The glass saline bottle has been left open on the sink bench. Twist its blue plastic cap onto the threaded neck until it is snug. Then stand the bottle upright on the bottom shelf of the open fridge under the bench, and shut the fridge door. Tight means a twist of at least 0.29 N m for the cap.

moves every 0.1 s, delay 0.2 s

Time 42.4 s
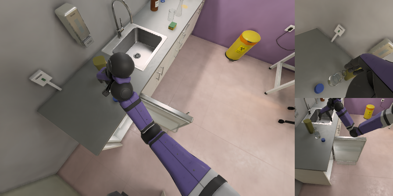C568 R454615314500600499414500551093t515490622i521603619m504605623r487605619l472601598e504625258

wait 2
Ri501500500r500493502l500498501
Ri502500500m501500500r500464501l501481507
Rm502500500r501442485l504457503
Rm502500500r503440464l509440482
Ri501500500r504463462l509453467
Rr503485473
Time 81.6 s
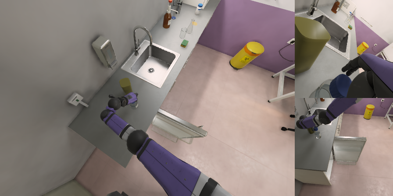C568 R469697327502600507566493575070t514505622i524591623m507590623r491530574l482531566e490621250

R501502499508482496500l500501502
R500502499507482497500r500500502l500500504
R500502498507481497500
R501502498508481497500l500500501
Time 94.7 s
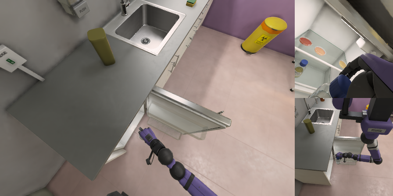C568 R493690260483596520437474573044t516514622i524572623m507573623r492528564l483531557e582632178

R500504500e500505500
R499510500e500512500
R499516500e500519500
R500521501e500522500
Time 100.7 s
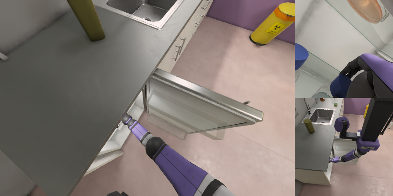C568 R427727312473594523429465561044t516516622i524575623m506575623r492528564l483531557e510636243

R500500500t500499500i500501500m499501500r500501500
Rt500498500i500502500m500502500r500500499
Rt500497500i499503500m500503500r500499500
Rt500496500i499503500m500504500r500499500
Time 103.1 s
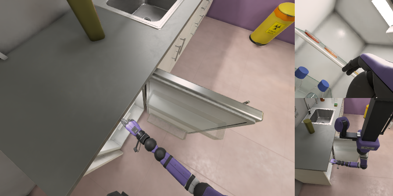C568 R462696278454578542442438552075t515503622i523592622m507593623r492532578l482532570e564643193

hold
hold
hold
hold
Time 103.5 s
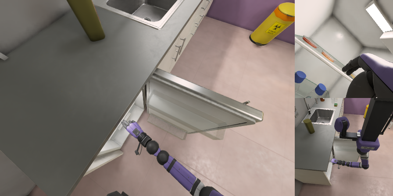C568 R465690275452577543443436551075t515503622i523592622m507593623r492532578l482532570e567642191

hold
hold
R499500501
hold
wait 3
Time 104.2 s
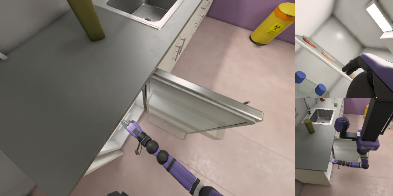C568 R464690275452577543443436551075t515503622i523592622m507593623r492532578l482532570e567642191

B498500500
B492500500
B483500500
B473500500
R503501498 B464500500
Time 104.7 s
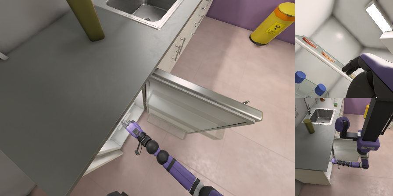C568 R464690275452576543443436551075t515503622i523592622m507593623r492532578l482532570e567642191

B455500500
B448500499
B441500499
B436500499
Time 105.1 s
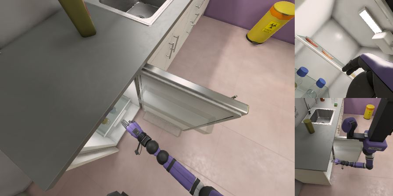C568 R464690275452577543443436551075t515503622i523592622m507593623r492532578l482532570e565642193

B432500500
B429500500
B427500500
B427500499
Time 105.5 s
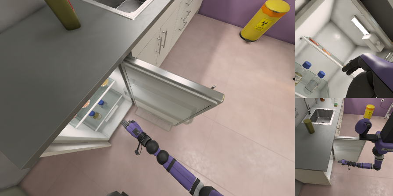C568 R465690275452577543443436551075t515503622i523592622m507593623r492532578l482532570e567642191

B428500499
B429500500
B432500500
B437500500
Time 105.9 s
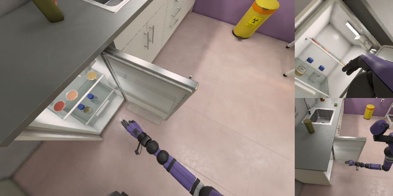C568 R465690275452577543443436551075t515503622i523592622m507593623r492532578l482532570e564642193

B443500499
B449500499
B457500500
B465500500
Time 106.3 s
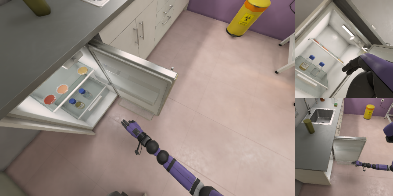C568 R465690275452577543443436551075t515503622i523592622m507593623r492532578l482532570e564642193

B474500500
B483500500
hold
hold
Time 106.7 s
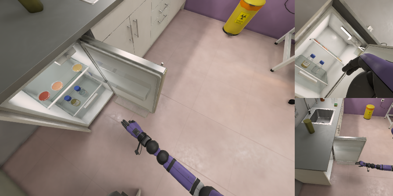C568 R465690275452577543443436551075t515503622i523592622m507593623r492532578l482532570e566642192

hold
hold
hold
hold
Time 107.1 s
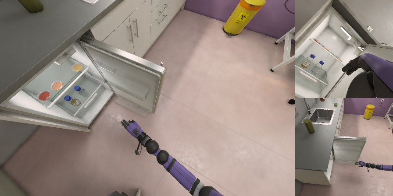C568 R464690275452576543443436551075t515503622i523592622m507593623r492532578l482532570e567642191

hold
R507497504500502500500t500503500i500491501m500497500
R516492509501504500500t500512500i500483501m500488500
R528487515501507501500i500484501m500488500
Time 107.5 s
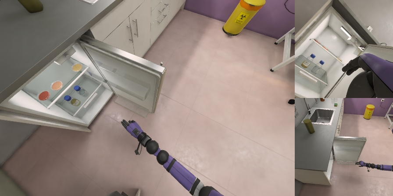C568 R465690275452577543443436551075t515503622i523592622m507593623r492532578l482532570e567642191

R537482521501510501500t500509500i500489500m500488500
R543479524501512501500t500505500i500490500m500488500
R544478525502512501500t500504500i500485499m500488500
R544478525502512501500t500506500i500486499m500488500
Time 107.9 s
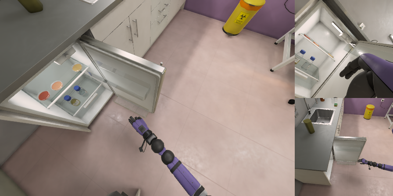C568 R477684282457576549450435557046t515515622i524574623m507578623r492532578l482532570e566640184

R545478526502512501500t500508500i500493499m500487500
R545479526502512500500t500509500i500497500m500492500
R545479526502512500500t500512500i500499500m500494500
R544478527501511501500t500513500
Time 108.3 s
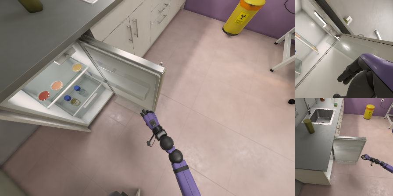C568 R496674293465574558461432563024t515522622i524560622m507562623r492532578l482532570e554638173

R543478529501509501500t500506498i500496499m499496499
R542478532501507501500t502518492i498489497m499489495r500499497l501500498
R541478534501506501500t500505499i500498500m500498499r499500500l500500501
R539479536t502515494i499495498m500494497r500499497l501500498
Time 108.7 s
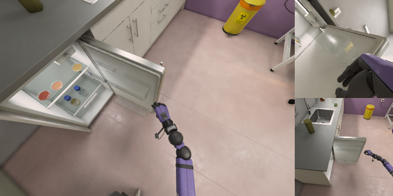C568 R513665304473572563471431566007t515535621i524557622m506557623r492532578l482532570e538640174

R536480538501501500500t499494503i501505501m500506502r500500501l500500501
R534480541501497500500t499494503m500505502
R531480543500495500500
R528480546500492500500i500502501
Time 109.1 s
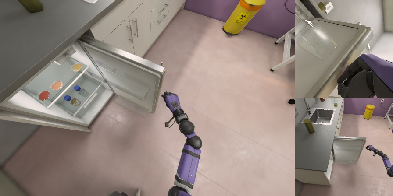C568 R529657319474571566474430566000t516541620i523555621m506555621r492531577l482532569e534645191

R523481547500490500500
R516483548500488500500
R507485548500487500500
R493488544500487500500
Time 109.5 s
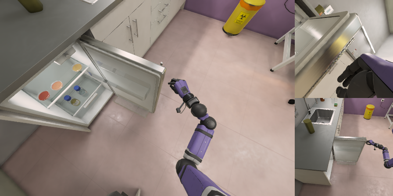C568 R539649338466571562466429562007t515537622i524558622m506558623r492531578l482532570e546647218

R482492540500487500500
R473496533500488500500
R470498529500488500500
R469500525500489500500
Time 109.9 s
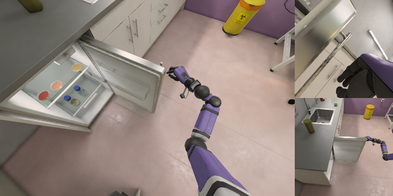C568 R535645356455571555455429555007t515537622i524558622m506558623r492531578l482532570e559641243

R471500523500490500500
R477499517500493500500
R485499511500495500500
R493500505
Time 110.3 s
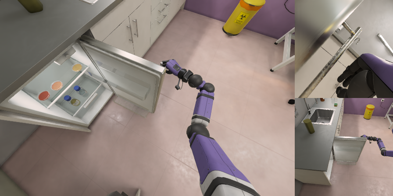C568 R523645366447571547447429547007t515537622i524558622m506558623r492531578l482532570e561633258

hold
hold
hold
hold
hold
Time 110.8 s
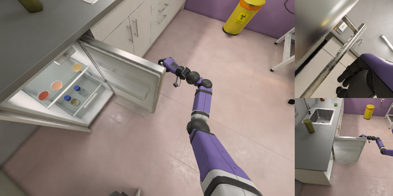C568 R520644368446571546446429546007t515537622i524558622m506558623r492531578l482532570e560630263

R501500500
hold
R501500500
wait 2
R496500494
R493500488
R490501482
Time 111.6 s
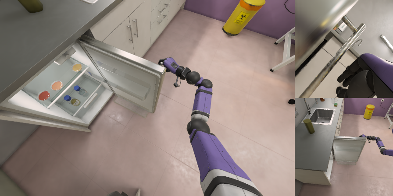C568 R520645368446571546446429546007t515537622i524558622m506558623r492531578l482532570e561630263

R489501479
R489501475
R488501470
R484501464500499499500
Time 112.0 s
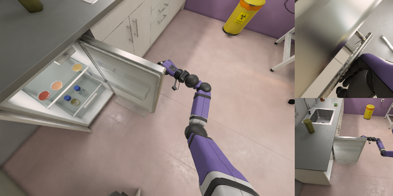C568 R517644362446571546446429546007t515537622i524558622m506558623r492531578l482532570e558634257

R481501461
R477501459500498500500
R473501458
R469501458500498500500
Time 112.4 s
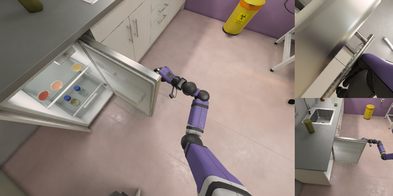C568 R511645348446571545445430546007t515537622i524558622m506558623r492531578l482532570e553641245

R467500459500498500500
R465500462501497500500
R463500465501497500500
R461500467500497500500
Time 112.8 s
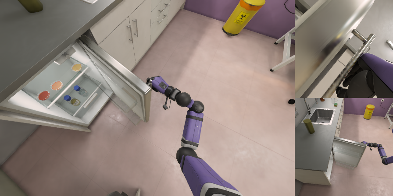C568 R499645331445571543444430544007t515537622i524558622m506558623r492531578l482532570e547646230

R460500468500497500500
R458500470
R457500471500498500500
R455500473500497500500
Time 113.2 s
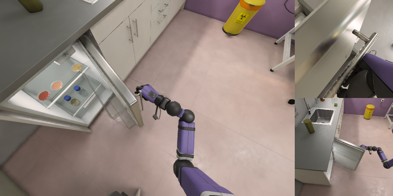C568 R483644316443571541443429542007t515537622i524558622m506558623r492531578l482532570e543647217

R455500476
R454500479501498500500
R453500479501497501500
R451500482
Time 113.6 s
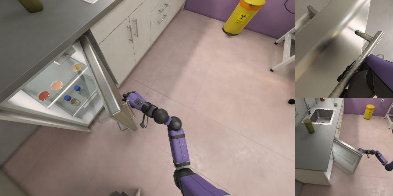C568 R468645306442571539441430540007t515537622i524558622m506558623r492531578l482532570e543648209

R450499484500498500500
R450500485500498500500
R449499487500498500500
R449499489500498500500i501503501
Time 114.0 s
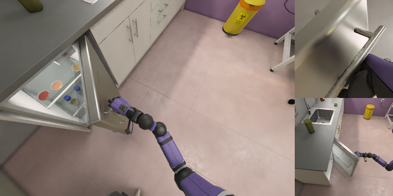C568 R446645298440571537440430537005t515537622i523556622m506558623r492531578l482532570e543648210

R449499491
R448499493i501504501
R448499493500500501500i501504501
R448499495i501504501
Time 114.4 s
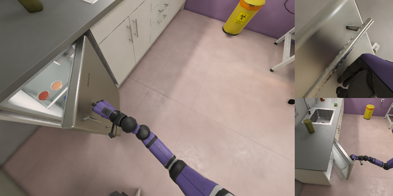C568 R425645293439571535438430536005t515537622i523556622m506558623r492531578l482532570e536647217

R448499497i501504501
R449499501
R449499503
R449499506
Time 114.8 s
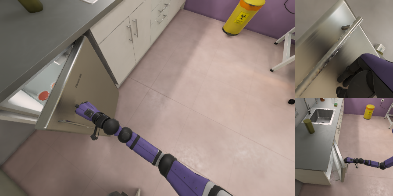C568 R404645291439571535439429536006t515537622i524558622m506558623r492531578l482532570e522645224

R450499508
R455499509
R461499510
R468500510
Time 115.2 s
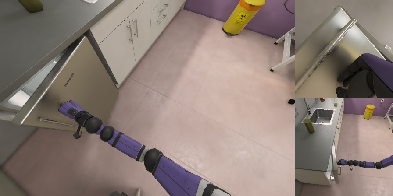C568 R385645293439571535439429536007t515537622i524558622m506558623r492531578l482532570e505638230

R474500509
R478499508i500501500
R482499507
R485500506i500501500
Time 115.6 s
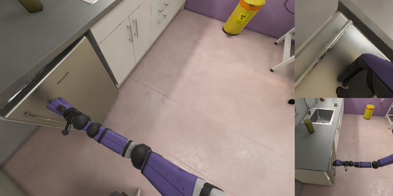C568 R369645297439571536439429536007t515537622i524560622m506558623r492531578l482532570e492629235

R488500505i500499500
R491500503
R494500502
Ri500499500
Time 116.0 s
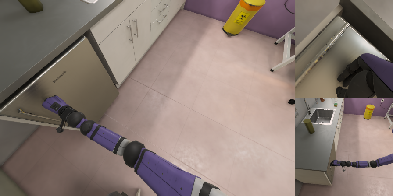C568 R362645300439571536439429536007t515537622i524560622m506558623r492531578l482532570e486623238

hold
R500500501
hold
R501500500t500496500i500505501m500505500
R507499496t500488500i500516501m500513500
R515498491t500480500i499526500m500520500
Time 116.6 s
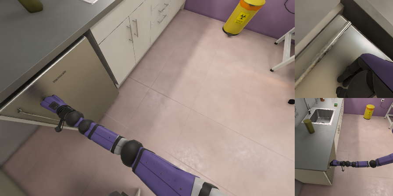C568 R361645301439571536439429536006t515537622i524558622m506558623r492531578l482532570e484621239

R525498485499500499500t500475500i500535498m500524500
R533497481498500497500t500478500i499522498m500520500
R539494478497500495500t500487500i500507500
R542492476496500493500
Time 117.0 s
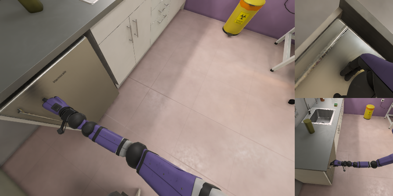C568 R366644297439571535439430536049t515518622i523584623m506578623r492531578l482532570e490627236

R540492477496500492500i500497501
R535493480496500492500
R525495486497500494500
R515496491498500497500
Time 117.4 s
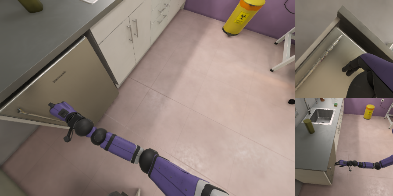C568 R383641287446578531433437539071t515505622i523591623m506590623r492531578l482532570e503637229

R506498496499500498500
hold
hold
hold
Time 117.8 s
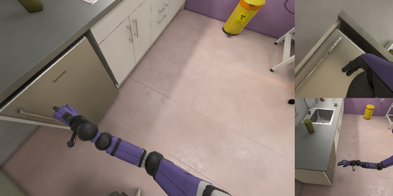C568 R391640283450582529429443541071t515505622i523590623m506590623r492531578l482532570e508640226

hold
hold
R499500500
hold
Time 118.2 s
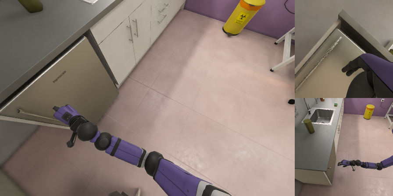C568 R391640283451582529429443541071t515505622i523590623m506590623r492531578l482532570e508640226

hold
hold
hold
hold
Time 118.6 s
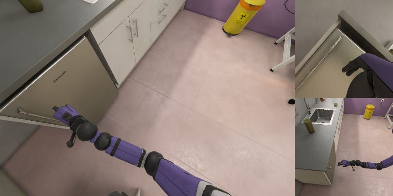C568 R390640283451582529429443541071t515505622i523590623m506590623r492531578l482532570e508640226

done
